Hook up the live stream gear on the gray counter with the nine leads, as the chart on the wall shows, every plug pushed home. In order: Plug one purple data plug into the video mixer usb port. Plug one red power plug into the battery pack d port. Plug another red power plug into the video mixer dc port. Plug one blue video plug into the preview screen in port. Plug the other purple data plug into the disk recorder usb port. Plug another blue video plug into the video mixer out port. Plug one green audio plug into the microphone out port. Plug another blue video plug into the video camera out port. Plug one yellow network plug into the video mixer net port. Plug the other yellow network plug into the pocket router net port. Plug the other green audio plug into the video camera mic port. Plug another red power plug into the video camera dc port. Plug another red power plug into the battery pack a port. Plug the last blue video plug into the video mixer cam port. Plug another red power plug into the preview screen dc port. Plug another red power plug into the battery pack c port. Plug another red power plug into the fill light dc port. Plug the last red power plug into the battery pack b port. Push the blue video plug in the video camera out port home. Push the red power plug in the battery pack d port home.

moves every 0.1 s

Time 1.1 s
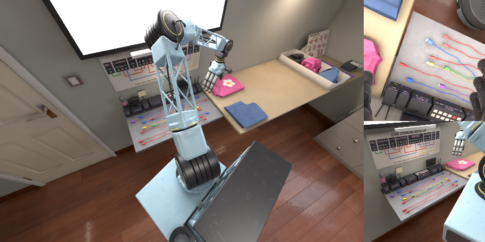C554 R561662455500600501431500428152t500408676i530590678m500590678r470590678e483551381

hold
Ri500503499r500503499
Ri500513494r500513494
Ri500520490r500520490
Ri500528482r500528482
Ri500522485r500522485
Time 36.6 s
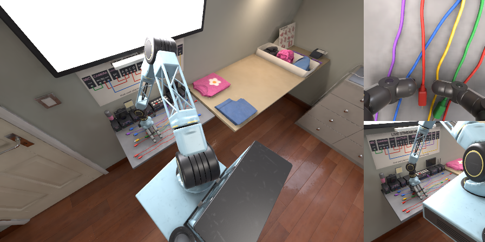C554 R429745397504600496568494427020t500477657i530624657m500521660r470624658e476572392

Rr500501499
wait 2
R499500499
R499502499
R499504499
R500506500
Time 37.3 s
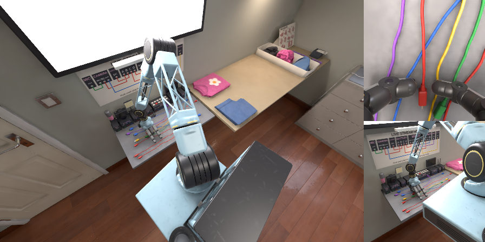C554 R429745396504600496568494427020t500477657i530624657m500521660r470623658e475572392

R500499500t500500501
hold
hold
hold
hold
hold
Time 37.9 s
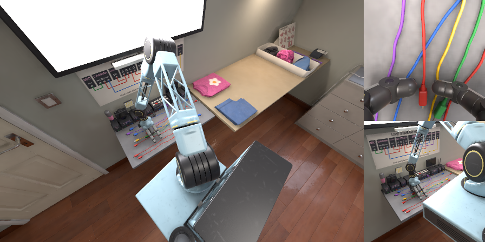C554 R429745396504600496568494427020t500478658i530624657m500521660r470623658e475572392

R500501499t500501500m500498500
Rt500505500m500495500
hold
Rm500495500
Rt500503500m500495500
Rt500503500m500495500
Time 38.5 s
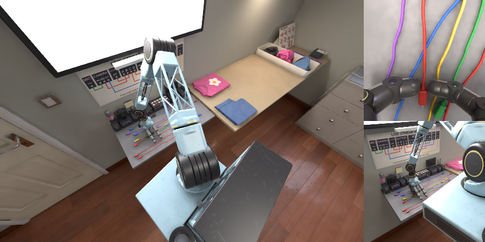C554 R429745396504600496568494427008t500482658i530624657m500514660r470623658e475572391

Rt500503500m500495500
Rt500504500m500495500
Rt500504500m500495500
Rt500504500m500495500
Rt500504500m500495500
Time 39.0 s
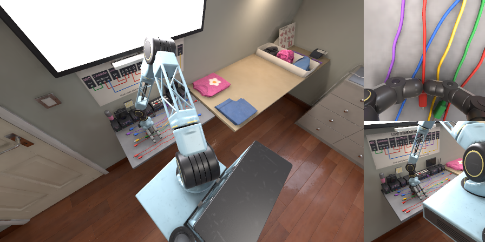C554 R429745396504600496568494427000t500486658i530624657m500508661r470623658e475572392

Rt500501499m500496498r500501499
Rt500503498i500496503m500494496r500499501
Ri500494505r500498502
Ri500494505m500494497r500498502
Rt500504499i500495504m500494497r500498502
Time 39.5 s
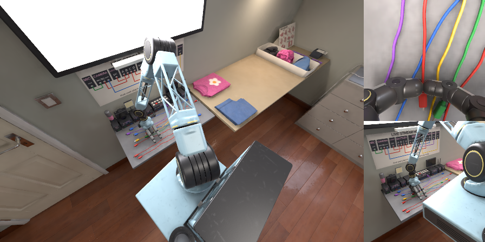C554 R429745396504600496568494427000t500486658i530619662m500507660r470621660e475572392

Rt500504498i500495504m500493496r500497502
Rt500505498i500494504r500497502
R501493502499501501500i500494504m500492495r500497502
R503480506499503501500t500506497i500495504m500491495r500494504
R505470510500509501500i500495503m500490494r500492506
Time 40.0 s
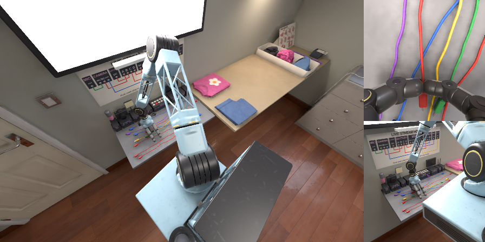C555 R429740398503600495566494425000t500487658i530612667m500507660r470615665e478570391

R505471511500518500500i500493504r500492505
R503476513500525500500i500492505m500491495r500492505
R504481516500529501500t500506496i500492504m500489493r500492505
R505485518500531501500t500507496i500493504m500487493r500492505
R505489519500531501500t500508496i500492504m500486492r500492505
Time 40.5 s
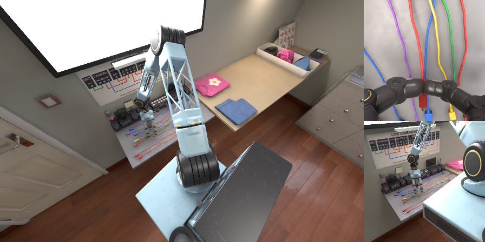C554 R431729405500600495525495403000t500487658i530600673m500507660r470603672e485561388

R505493520500531501500t500509495i500495503m500486491r500494503
R506497520501531501500i500498501m500485490
R506499521501531501500t500510494m500484490
R505501520501531501500m500483489r500499500
R507502521501531500500t500511494i500499500r500498501
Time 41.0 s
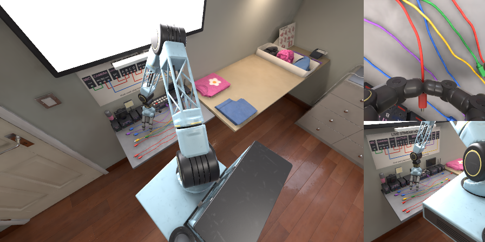C554 R434729415495600497471496404000t500487658i530597675m500507661r470598675e486559387

R508503521501531500500
R507504522502530500500
R508507522502529500500t500511493i500499501m500482488r500498501
R506510522502525500500
R504514522501521500500
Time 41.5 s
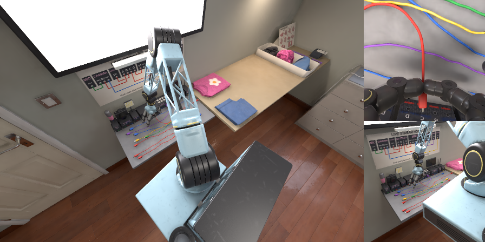C554 R438732427495600502429497430000t500487658i530596676m500507661r470595676e481561387

R501518520501514500500
R498522520
R497518514
R498510507500500500500
Rt500510494i500499500m500483489r500499500
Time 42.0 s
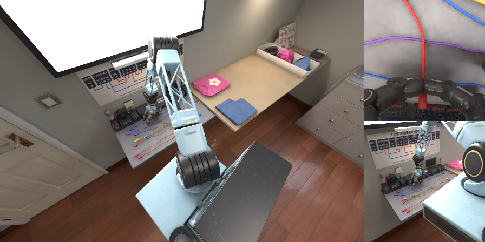C555 R437740433495600502422497437000t500487658i530595676m500507661r470595676e479570391

Rt500507496i500498501m500488493r500498501
Rt500506497m500491495
R500500501
R496500504499500498500
R493500506498500497500t500505497i500502499r500502499
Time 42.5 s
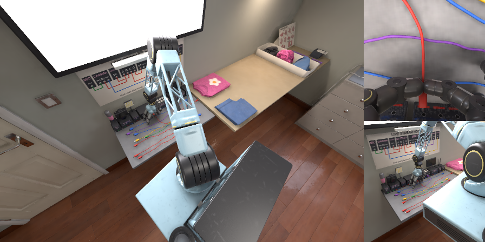C554 R436739435496600502422498437000t500487659i530593677m500507661r470593677e478570392

R491501508
R493501507t500506496
R496500505
Rm500490493
Rt500507496m500488493
Rt500508495m500487492
Rm500486491
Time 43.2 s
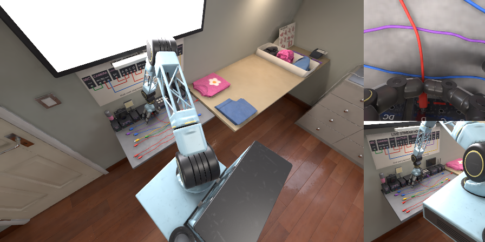C554 R434740437498600500422498437000t500487659i530595676m500507661r470595676e477572392

R497498502t500509495i500502499r500502499
R495497504t500509494i500503498m500485490r500504498
R493496506t500510494i500503498m500484490
R491495506i500502499m500483489r500502499
R491495506t500511493
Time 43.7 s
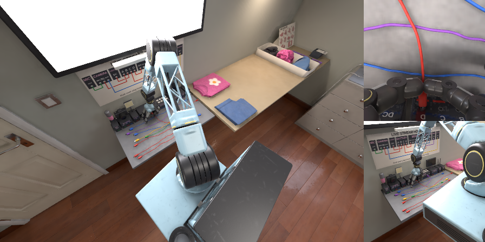C554 R433739437498600500422498437000t500487659i530598674m500507661r470598675e477573392

R492495507i500499501m500482488r500499501
R492496508t500512492i500498501m500481487r500498501
Ri500497502r500497501
R494498506
R494498508
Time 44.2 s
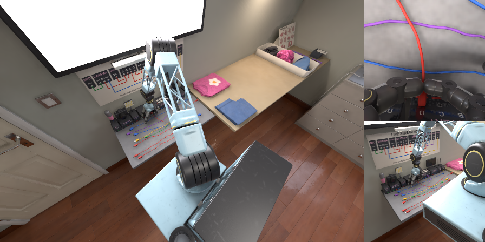C554 R432739438498600500422498437000t500487659i530596676m500507661r470595676e476573393

R493498508
hold
hold
R496498505
R499498502
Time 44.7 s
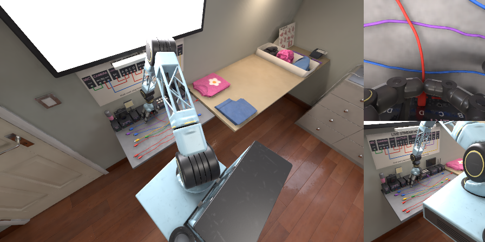C554 R432739438498600500422498437000t500487659i530596676m500507661r470595676e476573392

R500498500
R501498498
hold
hold
hold
R500500500
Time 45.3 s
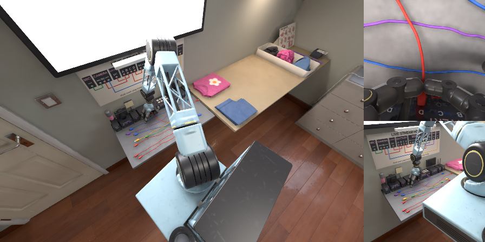C555 R433738437498600500422498437000t500487659i530596676m500507662r470595676e477572392

hold
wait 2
Ri500499500r500499501
R501499499t500510493i500504498m500485489r500504498
R502499498t500503496i500516491m500496494r500516491
Rt500496499i500522487m500507498r500522487
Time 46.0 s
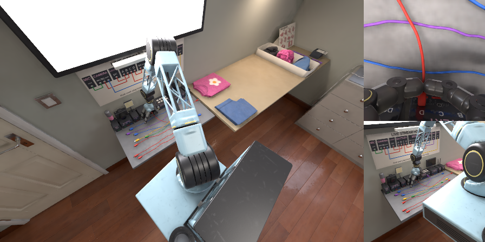C555 R433738437497600501422498437000t500487658i530604672m500508661r470604672e477572392

Rt500494500i500521486m500510499r500519488
R501499499t500493500i500515489m500510500r500514490
Rt500496500i500510492m500506501r500510492
Ri500506495m500502500
hold
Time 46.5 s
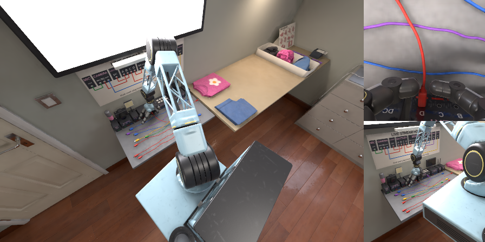C554 R433738437497600501422498437013t500481658i530625657m500517660r470624657e477571392

hold
R500499499
R501495498
R502490497
R503485496
R504482495
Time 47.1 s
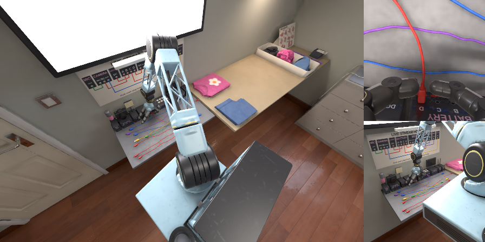C554 R434734436497600501422498437013t500481658i530625657m500517660r470624657e478568390

R504486495
hold
hold
hold
hold
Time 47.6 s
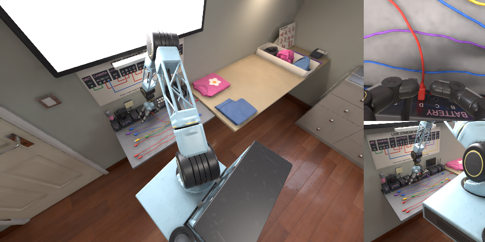C554 R435731435497600501422498437013t500481658i530625657m500517660r470624657e479565389

R513497506t500498500m500502500
R527495513500501500500t500494500m500506500
R541492520499504500500t500491500m500508500
R546492521499507500500t500493500
R548492523500510500500
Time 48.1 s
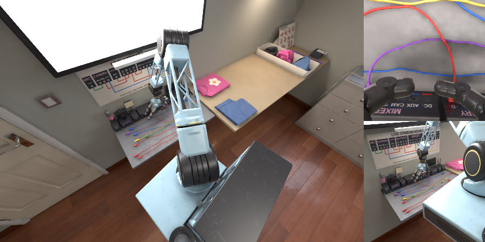C554 R451729442498600500418498442028t500474658i530625657m500525660r470624657e490563391

R548493523500511500500
R549493524500513500500
R549494524499514499500
R549495524499514499500
R549496523500515500500
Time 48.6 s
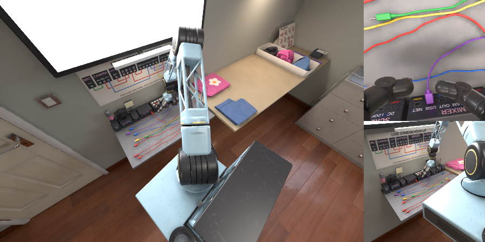C554 R476726454498600500407498462029t500473657i530625657m500526660r470624657e505563393

R550497523500515500500
R549497523500515500500
R549498523499514499500
R549499523499513499500
R550500523500512500500
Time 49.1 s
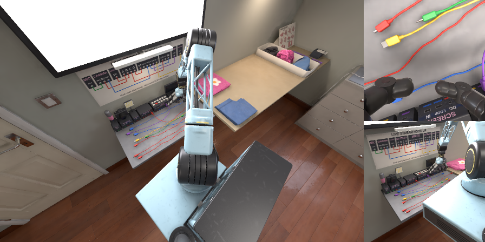C554 R501724466498600499401498486029t500473657i530625657m500526660r470624657e519566395

R548500523500511500500
R544500522500509500500
R539501520500506499500
R533501517
R526501513501501500500
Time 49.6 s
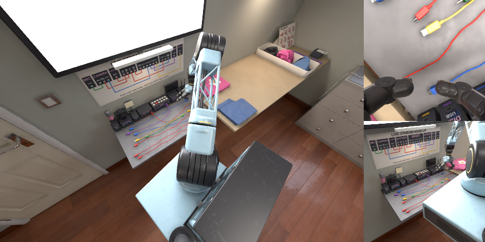C554 R521725476498600499400498498029t500473657i530625657m500526660r470624657e530572397

R515501507
hold
R500499500
hold
hold
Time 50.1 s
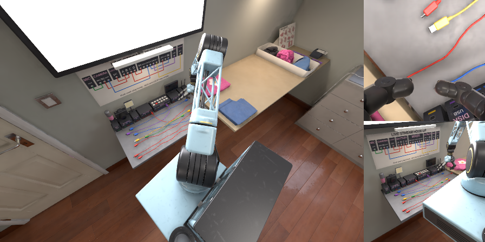C554 R524725477498600500400498498029t500473657i530625657m500526660r470624657e532573397

R496510504500499501500t500505500m500497500
R492520508500497503500t500507500m500495500
R491529509499496506500
R494530507500495507500m500495500
R496527504500495506500m500495500
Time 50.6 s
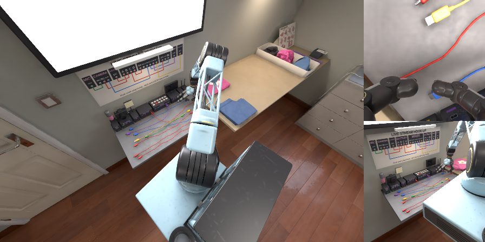C554 R520736480491600498401491492017t500479658i530625657m500520660r470624657e536584400

R497523502501497504500t500502500
R498513501t500498500m500499500
R500505500t500503498i500498502m500494497r500497503
Rt500501500i500500499m500499500r500501500
Rt500503499i500499501m500495498r500498501
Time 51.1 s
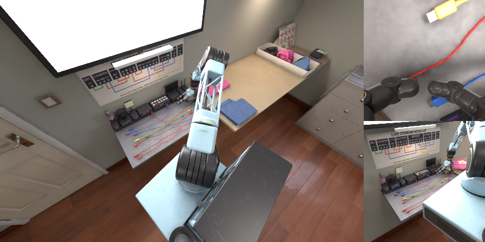C554 R520741481488599499401488490011t500481657i530623659m500515659r470624658e539590402

Rt500500501i500501499m500502502r500501499
Rt500500501i500504496r500502498
Rt500500501i500503497r500503497
R499500500i500503497r500504496
Rr500504496
Ri500504496r500503497
hold
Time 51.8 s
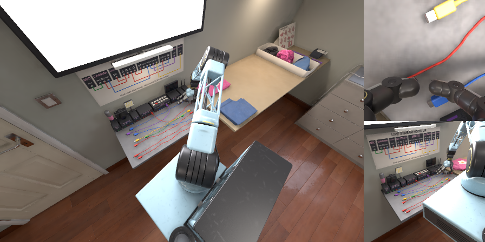C554 R520741481488599499401488490012t500481658i530622659m500516660r470620661e539590402

hold
R499501500499499500500r500503497
R499503500
R499505500500499501500r500503497
R500506500r500503497
R500506499r500503497
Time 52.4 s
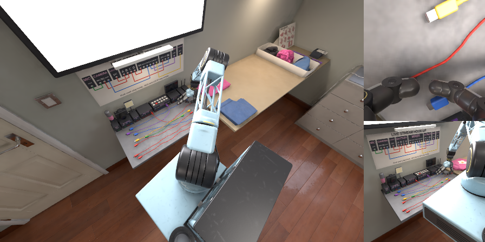C554 R520743481488599498401487489012t500481658i530622659m500516660r470618663e540592402

R500506499r500503497
R500506499r500503497
R500505500
R500499500r500505496
R499499500r500506495
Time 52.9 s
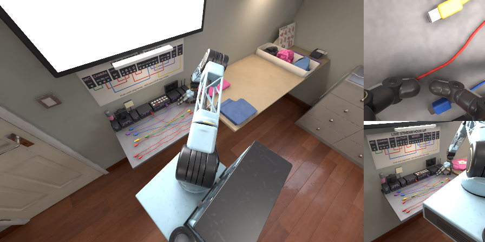C554 R520744481488599499401488489011t500482657i530622659m500516660r470616665e540593402

hold
Rr500505496
Rr500505496
hold
R499500499r500503497
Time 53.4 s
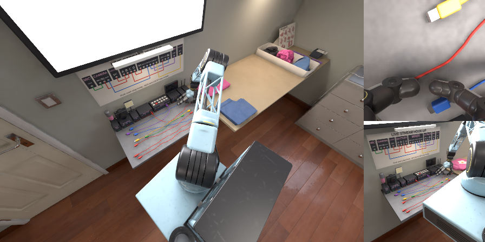C554 R519744481488599499401488489011t500482658i530622659m500516660r470622659e540593402

R498500494
R496500488r500503497
R496500484r500504496
R496500484t500499501
R496501484
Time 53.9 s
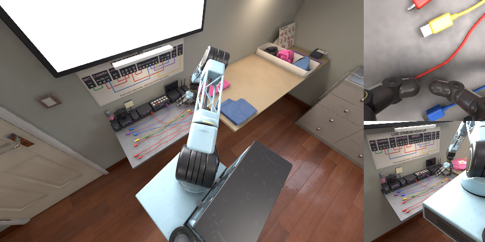C554 R518744476488599499401488489011t500482658i530622659m500516660r470622660e540589401

R496501484r500503497
R496500484
R496500484
R497500484
R497500484r500503497
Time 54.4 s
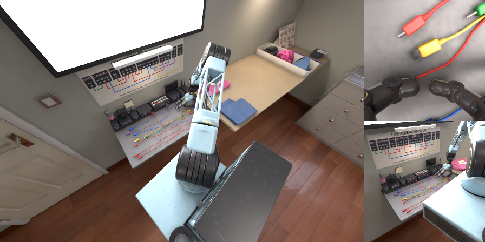C554 R516744468488599499401488489012t500481658i530622659m500516660r470621661e539584400

R498499489
R499496496
R499487500r500503497
R500476501
R500465500r500503497
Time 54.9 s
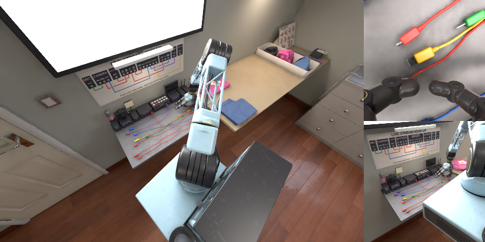C555 R515739465488599499401488489012t500481658i530622659m500516660r470619662e539579398

R500461500t500500499r500503497
R500472500r500503497
Rr500503497
hold
R499501500r500505496
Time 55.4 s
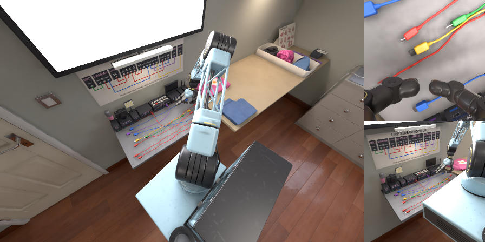C555 R516729465488599499401487489012t500481658i530622659m500516660r470616665e540571394

hold
R502498501500503499500t500498501m500502500
R507496505500509499500r500505496
R510493507500518498500t500499500r500504496
R511493507500526498500
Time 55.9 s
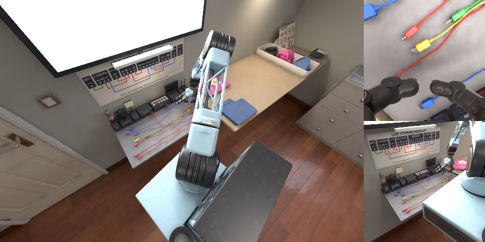C554 R518727467489599500401489501015t500480658i530622659m500518660r470621660e538570394

R510494507499531497500r500504496
R510495506499534497500
R510496506499535497500
R510497505499535497500
R510497506499534497500
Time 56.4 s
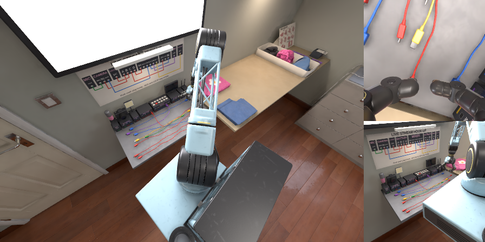C554 R523725470494600503418493557015t500480658i530622659m500518660r470621660e528567395

R510498507498534497500
R510499507498533497500r500505496
R509500506498530497500
R509500507498525498500
R510501507499519499500r500501499
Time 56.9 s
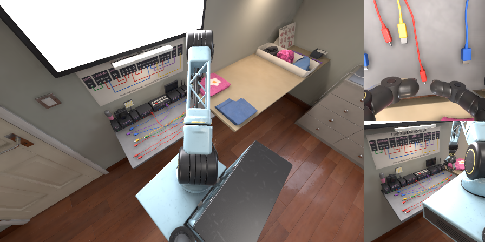C554 R528724473499600502459498591015t500480658i530622659m500518660r470625657e518569396

R510501507499513499500
R505501504
hold
hold
hold
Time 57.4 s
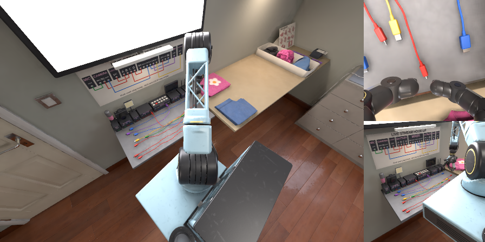C554 R530725475500600501470499595015t500480658i530622659m500518660r470625656e517571397

hold
hold
hold
R501500500
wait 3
R497517496501506500500t500499500
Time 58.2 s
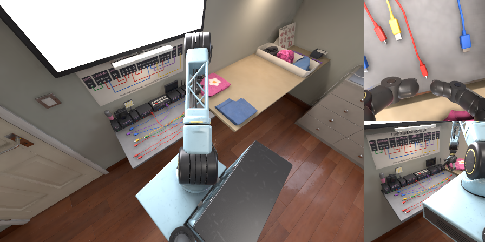C554 R530725475500600501470499595015t500480658i530622659m500518660r470625656e517571397

R495534493501511500500
R495545492500511501500
R497539497500507500500
R500524498
R499509499501501500500
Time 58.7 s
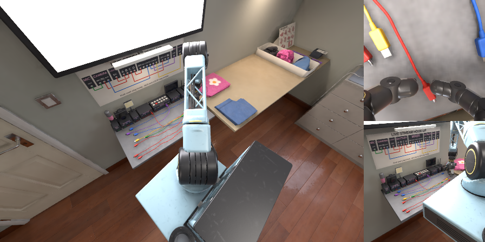C555 R529742473500600501483499599016t500479658i530622659m500518660r470625656e515582402

hold
hold
hold
R500501500
R500503500500499500500
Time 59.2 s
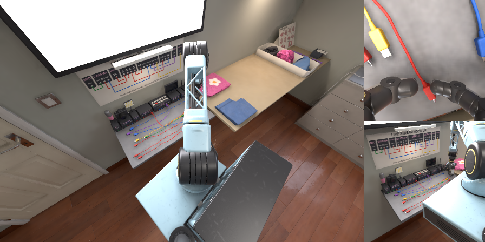C554 R529742473499600502483498599016t500479658i530622659m500518660r470625656e516582402

R501506500
R500507500
R500506499
R500505500
R500505500
